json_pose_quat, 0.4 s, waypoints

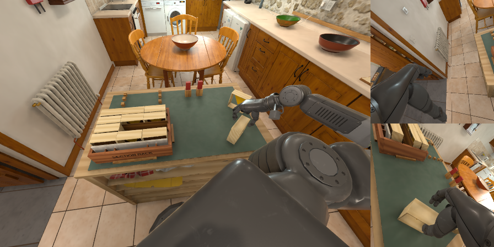R 206 -510 134, 1 0 -100, 98 20 1, 55, tips 15 12 125, 23 81 126, 7 81 125, -10 40 66, -21 39 60. L 456 428 531, 0 0 -100, -100 0 0, 96, tips 15 12 123, 21 -106 124, 4 -106 125, -13 -107 122, -28 -104 102. Base. Head -38 50. Camera 51 -47 603, 50 -39 -77, -61 -79 0
{"right": {"position": [0.206, -0.510, 0.134], "rotation": [0.004, 0.631, 0.776, 0.004], "gripper": 0.055, "thumb": [0.015, 0.012, 0.125], "index": [0.023, 0.081, 0.126], "middle": [0.007, 0.081, 0.125], "ring": [-0.010, 0.040, 0.066], "little": [-0.021, 0.039, 0.060]}, "left": {"position": [0.456, 0.428, 0.531], "rotation": [0.002, 0.707, -0.707, 0.001], "gripper": 0.096, "thumb": [0.015, 0.012, 0.123], "index": [0.021, -0.106, 0.124], "middle": [0.004, -0.106, 0.125], "ring": [-0.013, -0.107, 0.122], "little": [-0.028, -0.104, 0.102]}, "base": [0.000, 0.000, 0.000], "head": [-0.659, 0.876]}

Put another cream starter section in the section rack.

{"right": {"position": [0.206, -0.511, 0.122], "middle": [0.007, 0.082, 0.125], "little": [-0.021, 0.039, 0.059]}, "head": [-0.662, 0.875]}
